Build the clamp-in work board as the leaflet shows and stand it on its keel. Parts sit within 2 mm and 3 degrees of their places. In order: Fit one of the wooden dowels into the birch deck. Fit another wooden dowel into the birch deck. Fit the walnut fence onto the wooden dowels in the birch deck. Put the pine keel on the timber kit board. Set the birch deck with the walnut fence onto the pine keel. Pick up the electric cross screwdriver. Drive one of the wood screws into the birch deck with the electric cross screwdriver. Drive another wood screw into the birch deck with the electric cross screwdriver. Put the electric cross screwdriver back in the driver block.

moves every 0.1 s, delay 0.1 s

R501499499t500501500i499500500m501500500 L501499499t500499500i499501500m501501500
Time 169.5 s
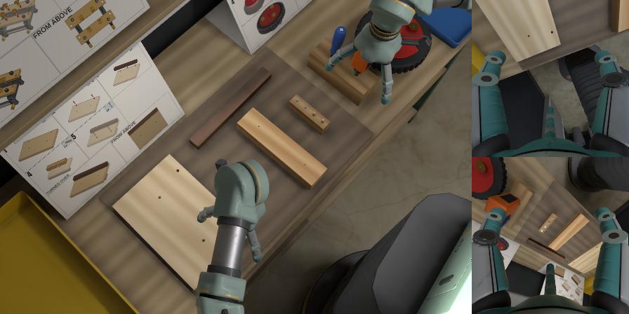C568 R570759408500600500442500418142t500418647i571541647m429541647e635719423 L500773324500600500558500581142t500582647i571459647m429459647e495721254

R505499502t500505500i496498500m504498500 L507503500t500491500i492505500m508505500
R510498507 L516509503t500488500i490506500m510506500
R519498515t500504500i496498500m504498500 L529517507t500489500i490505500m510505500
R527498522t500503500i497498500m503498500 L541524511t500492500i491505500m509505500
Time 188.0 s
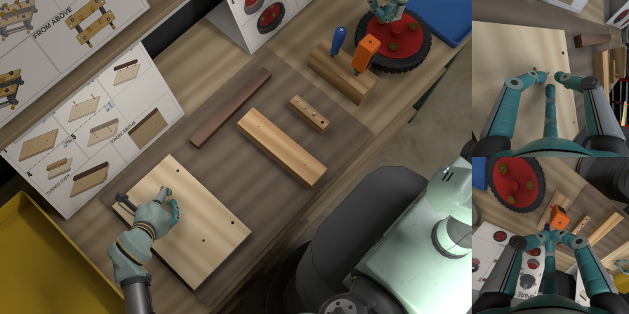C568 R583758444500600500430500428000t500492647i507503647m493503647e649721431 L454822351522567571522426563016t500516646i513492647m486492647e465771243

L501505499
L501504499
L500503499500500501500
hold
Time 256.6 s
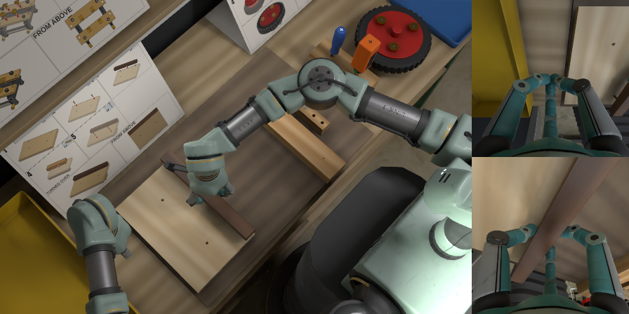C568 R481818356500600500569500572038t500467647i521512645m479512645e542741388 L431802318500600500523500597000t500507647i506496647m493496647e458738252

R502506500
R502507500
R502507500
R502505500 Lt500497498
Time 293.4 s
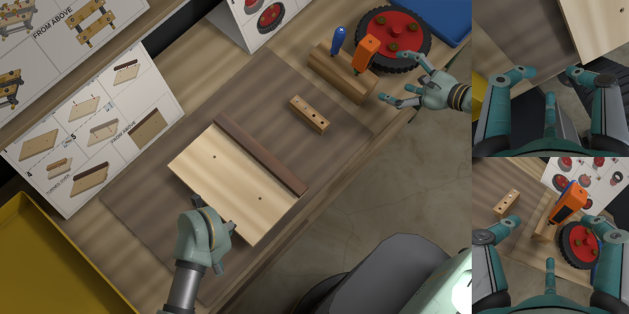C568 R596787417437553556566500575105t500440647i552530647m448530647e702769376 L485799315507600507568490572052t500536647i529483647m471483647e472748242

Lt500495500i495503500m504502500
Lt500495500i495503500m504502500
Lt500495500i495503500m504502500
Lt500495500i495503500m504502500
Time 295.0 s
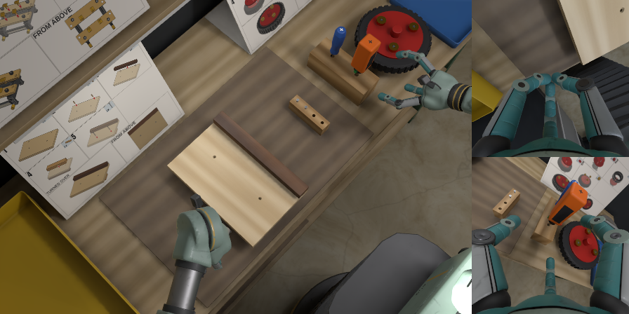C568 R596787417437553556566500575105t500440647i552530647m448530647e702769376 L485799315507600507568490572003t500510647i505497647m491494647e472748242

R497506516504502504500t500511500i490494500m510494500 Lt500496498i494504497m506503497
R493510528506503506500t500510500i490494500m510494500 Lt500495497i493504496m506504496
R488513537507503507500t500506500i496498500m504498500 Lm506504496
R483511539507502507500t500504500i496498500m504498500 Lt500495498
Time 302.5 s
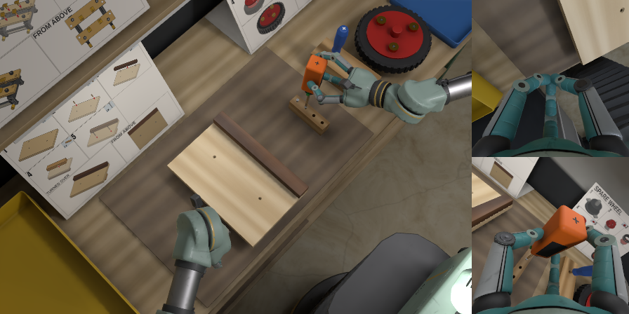C568 R544779414420538547549496587058t500480644i532531648m467532648e661756399 L485799315507600507568490572000t500508646i505496647m492497646e472748241

hold
hold
hold
R500489499 L502500509503498496500
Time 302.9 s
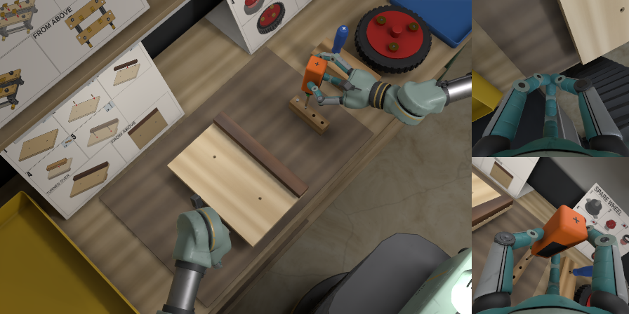C568 R544780414420537547549496587058t500480644i533532648m467532648e661756399 L485799315507600507568490572000t500508646i505496647m492497646e472748242

R501477499 L504502519505495492500
R501464499 L505503530508493488500
R500456499e499479497 L506504535510492485500
R499453498e497477497 L506504538511491484500
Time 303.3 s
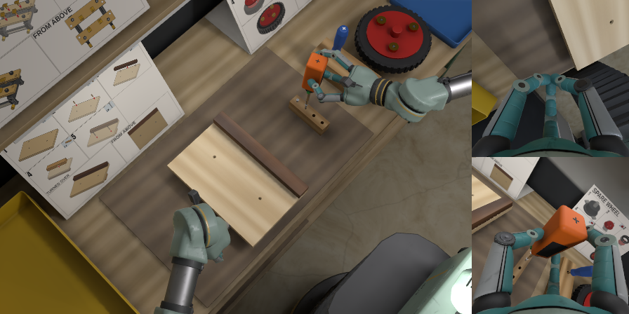C568 R544775414420538547549496587058t500480644i532532648m467532648e661754399 L486800320513599511565483574000t500508646i505496647m492497646e472750244

R496453495500499500500e494476497 L507504539511491484500
R486460489500497500500e483478499 L507505539512491484500
R474469482500495500500e473479501 L507505539512491483500
R462480475500493501500e462482503 L507505539512490483500i496503498
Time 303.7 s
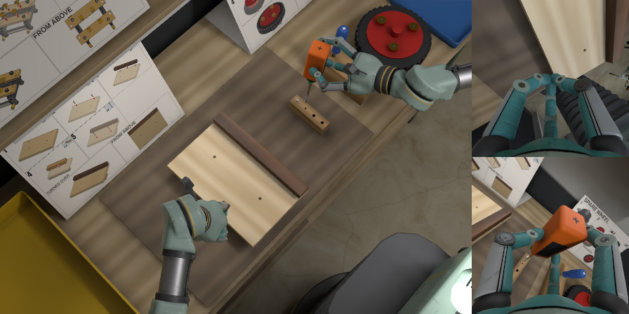C568 R543762413420538546548496587058t500480644i532532648m467532648e659746398 L488801333528593524553464577000t500508646i505496647m492497646e471758249

R454488471500492501500e455484503 L506505539511490483500
R451494469500491501500 L507505540511490484500
R450497468501491500500 L507506539511491484500
R450498468501491500500 L509507536510492486500
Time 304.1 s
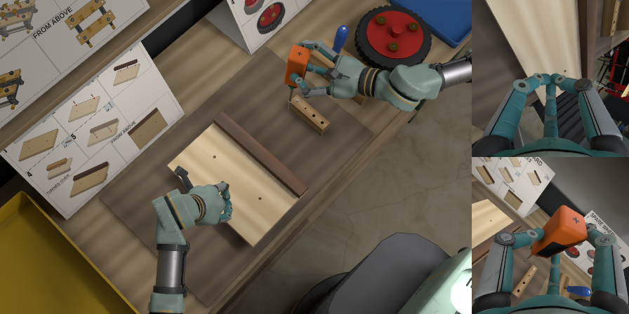C568 R530757405416538539541497591058t500480644i532532648m467532648e648741399 L491803346541583538537447576000t500508646i505496647m492497646e472767254

R450498468501491500500 L510508530509493489500
R450498468500491500500 L511509524506495492500
R450497468500491501500 L511510518
R450498467500491501500e450498493 L512511514
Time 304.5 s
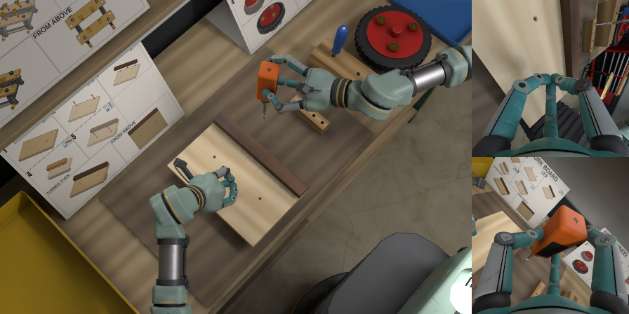C568 R512757394413538530531496595058t500480644i532532648m467532648e628739398 L494806358548572550522435573000t500508646i505496647m492497646e474777260

R450498468500491501500 L512512512
R450498468500490500500 L512513511501500500500
R452499469500491500500 L512512510
R459503473500492500500 L509508507m505502498
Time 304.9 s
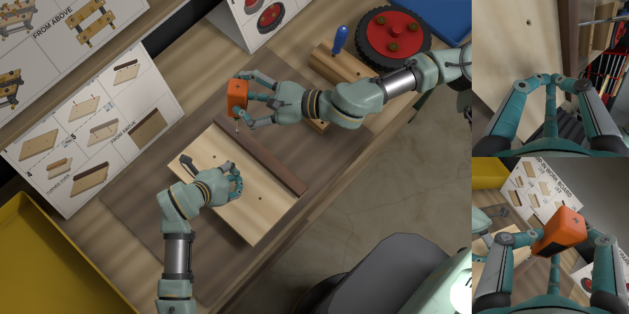C568 R497757385410538522523497597058t500480644i532532648m467532648e617738396 L497810362549571551521434572000t500508646i505496647m492497646e475779263

R469510478500494501500
R481517486
R491520493
R498516497
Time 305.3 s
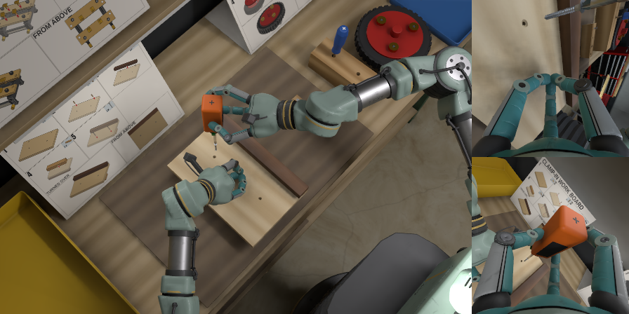C568 R486760378409538516515497599058t500480644i532532648m467532648e606740393 L498812364549571551521434572000t500508646i506496647m493497647e476780264

hold
hold
hold
hold
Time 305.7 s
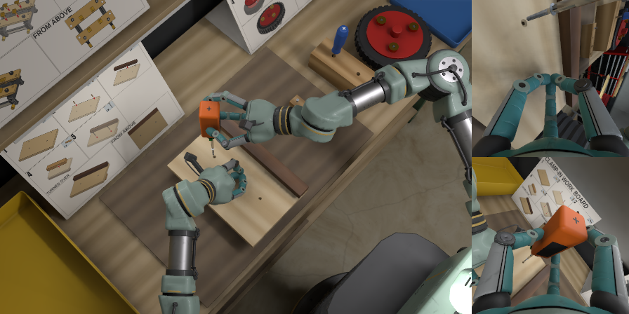C568 R485765377409537515515497599058t500480644i532532648m467532648e605743394 L499812364549571551521434572000t500508646i506496647m493497647e476780264

R501498499
hold
R501500498
R502502498501499499500
R502504498
R502505498
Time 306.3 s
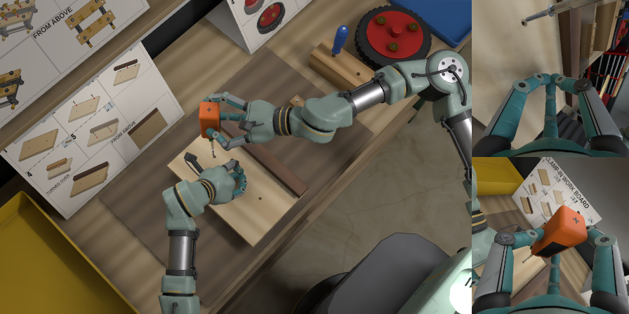C568 R485765377409538515515496599058t500480644i532532648m467532648e604744394 L499812364549571551521434572000t500508646i506496647m493497647e476780264

R502505499500500500500
R502506499
R501506499
R501506499
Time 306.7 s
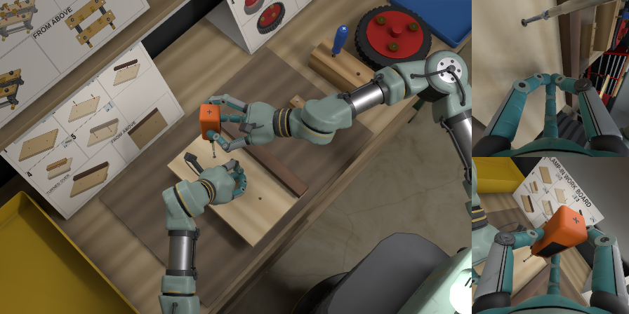C568 R485768377409538515514496599058t500480644i532532648m467532648e604745394 L499812364549571551521434572000t500508646i506496647m493497647e476780264

R501505499 Lt500496498
R501505499
R502505499
R502505499
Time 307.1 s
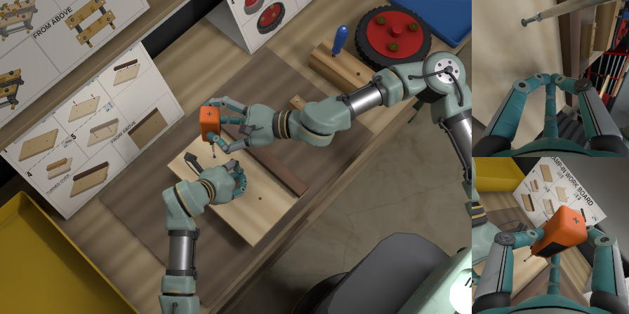C568 R485770377409538515514496599058t500480644i532532648m467532648e604747394 L499812364549571551521434572000t500508646i506496647m493497647e476780264

R502505499
R501505499
hold
hold
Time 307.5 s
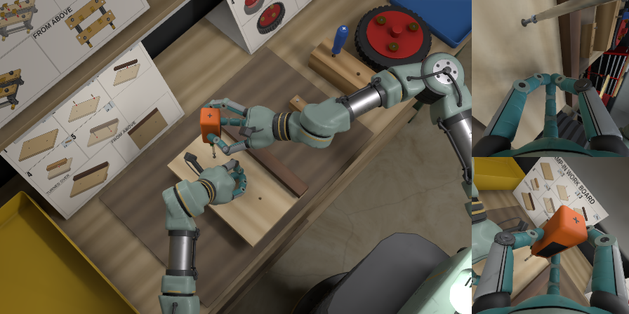C568 R485772377409538515514496599058t500480644i533532648m467532648e604748395 L499812364549571551521434572000t500508646i506496647m493497647e476780264

hold
R501498499
hold
hold
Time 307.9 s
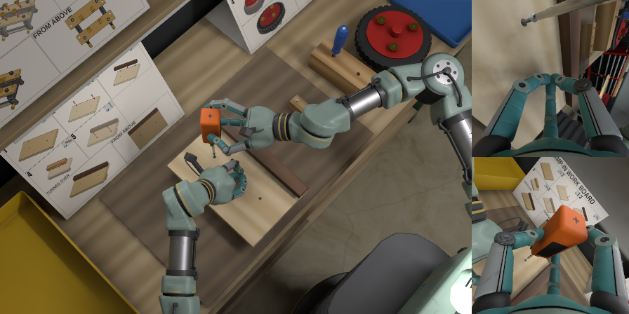C568 R485772377409538515514496599058t500480644i533532648m467532648e604748395 L499812364549571551521434572000t500508646i506496647m493497647e476780264

Lm504503497
hold
hold
Lm504502498
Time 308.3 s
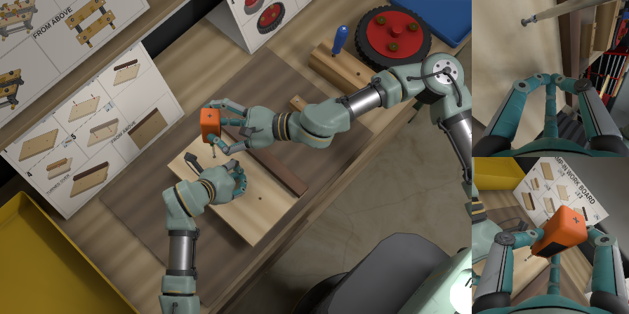C568 R485772377409538515514496599058t500480644i533532648m467532648e604748395 L499812364549571551521434572000t500508646i506496647m493497646e476780264

R501500499
R501503499
R501506499
R501509500
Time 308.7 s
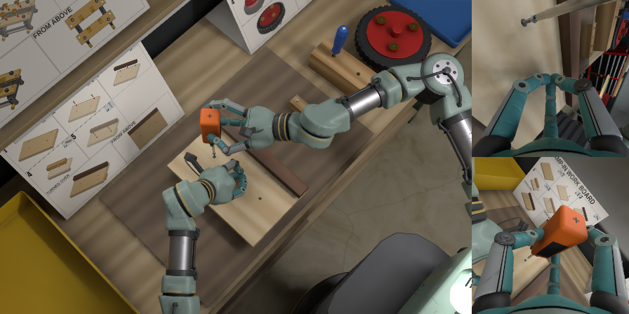C568 R485772377409538515514496599058t500480644i533532648m468532648e604748395 L499812364549571551521434572000t500508646i506496647m492497646e476780264

R501510500
R501512500
hold
hold
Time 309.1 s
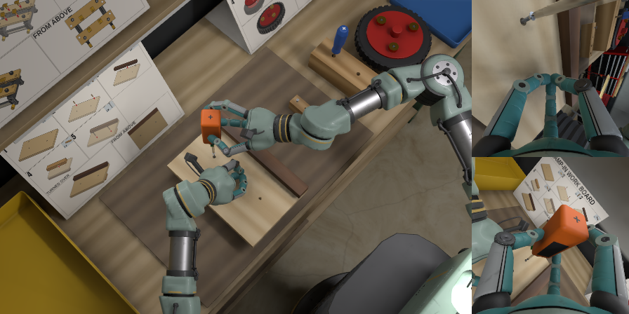C568 R485773376408537514514496599058t500481643i534531648m469533647e604750395 L499812364549571551521434572000t500508646i506496647m492497646e476780264

R500511502
R500511502
hold
hold
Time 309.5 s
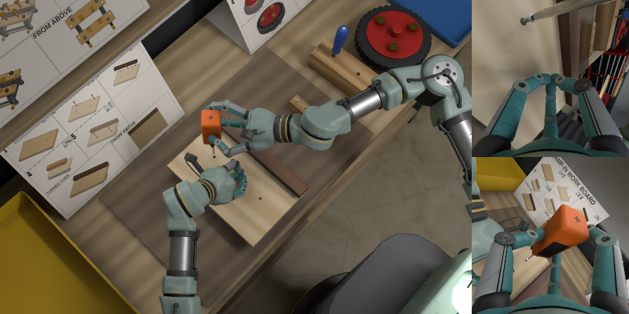C568 R485773376408537514514496599058t500481643i535532648m469533647e604750395 L499812364549571551521434572000t500508646i506496647m492497646e476780264

hold
L500504500
L500509500
L501512500
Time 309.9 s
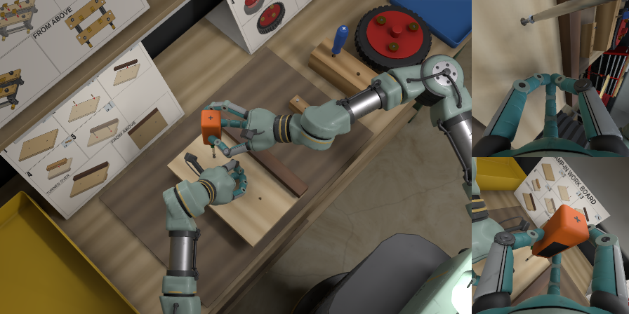C568 R485773376408537514513496599058t500481643i534532648m469533647e604751395 L499812364549571551521434572000t500508646i506496647m492497646e476781264

L501511500
L501508500
L501507499m505502498
L501507500i497501498
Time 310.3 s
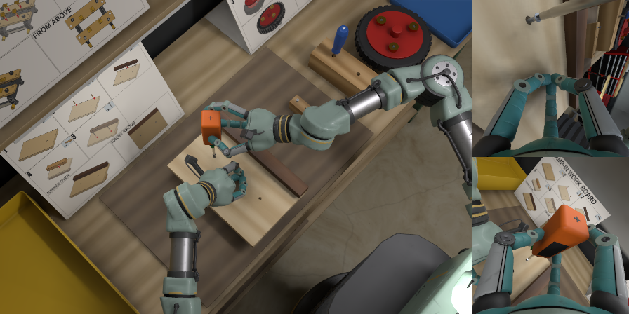C568 R485774376408537514513496599058t500481643i534532648m469533647e604751395 L499815364549571551521433572000t500509646i505498646m492497646e476782264

Lt500496498
hold
Li498499499
Lt500496498m505502497
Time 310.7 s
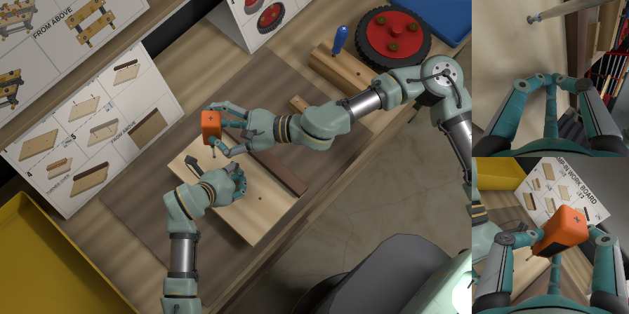C568 R485774376408537514513496599058t500481643i534532648m469533647e604751395 L499816364549571551521433571000t500510647i504499645m492498647e476783264

hold
Li498498500m504501498
Lt500496498
R500510502 Lt500497498
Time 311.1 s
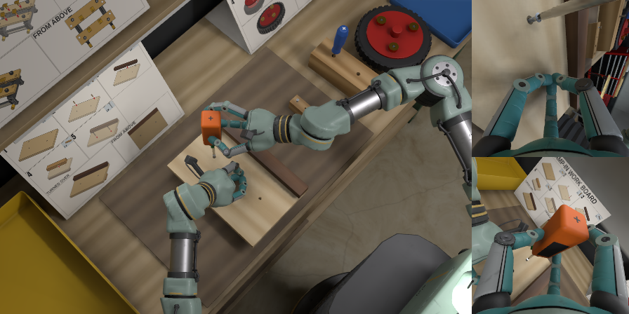C568 R485774376408537514513496599058t500481643i534532648m469533647e604751395 L499816364549571551521433571000t500510647i504499645m492498646e476783264

R500512503 Li499497500
R500513503499501499500
R500514504
hold
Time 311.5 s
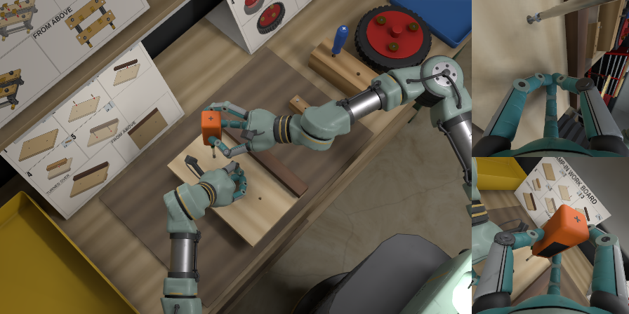C568 R485774376408537513513497599058t500481643i535532648m469533647e604751396 L499816364549571551521433571000t500510646i505499645m492498646e476783264

R499515504
Lt500497499
Li499496500
Lt500498498
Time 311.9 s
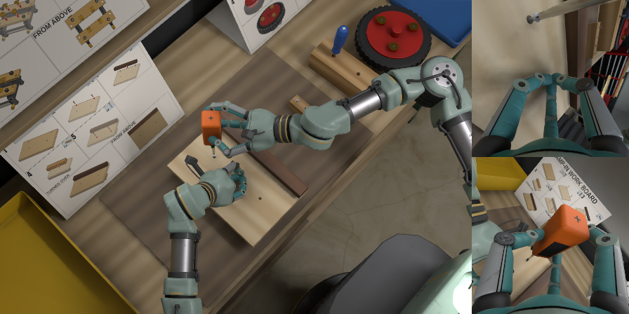C568 R485775377408537513513497599058t500481643i535532648m470534647e604752396 L499816364549571551521433571000t500510646i505499644m492498646e476783264

hold
hold
Lt500498499
hold
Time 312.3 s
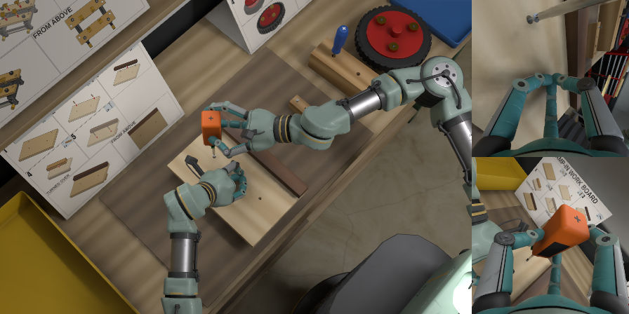C568 R485775377408537513513497599058t500481643i535532648m470534647e604752396 L499816364549571551521433572000t500511645i505499644m492498646e476783264

Lm503501498
R500514503499502498500
R500514503
R500515503 Li500495500
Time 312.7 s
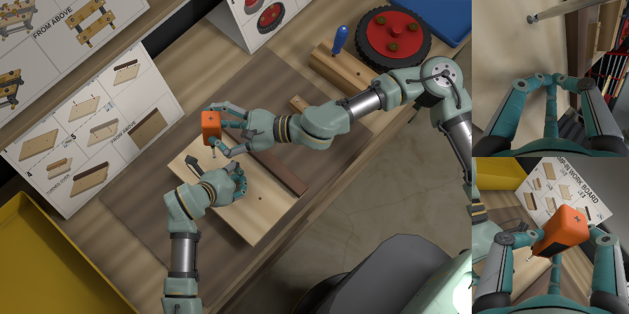C568 R485775377408537513513497599058t500481643i535532648m470534647e604752396 L499816364549571551521433572000t500511646i505499644m492498646e476783264

R499515504499502497500
R499515504 Lt500498499
R499516504
hold
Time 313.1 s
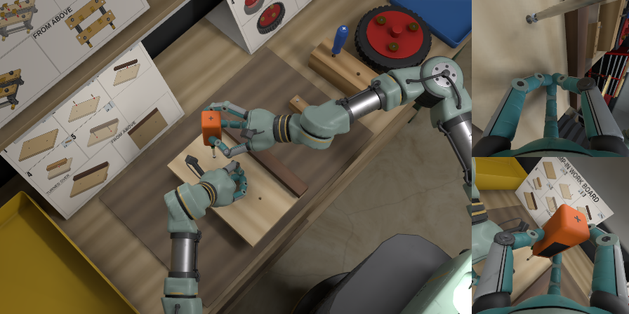C568 R485775377408538513513498599058t500481643i536531648m470534647e604752396 L499816364548571551521433572000t500511645i505499644m492498646e476783264

hold
hold
hold
R500514503499502498500
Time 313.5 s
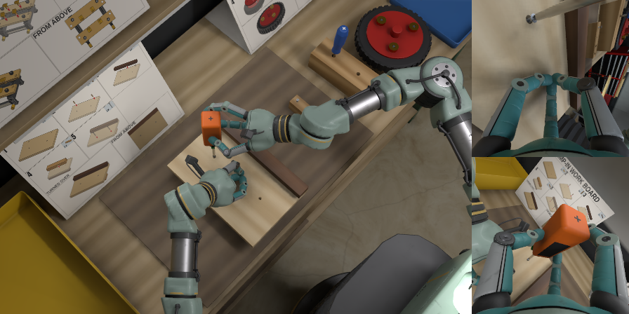C568 R485776377408538512513498599058t500481642i536531648m470534647e604753396 L499816364548571551522434572000t500511645i505499644m492498646e476783264

R500515503
R500515504
R499516504
Lt500499499
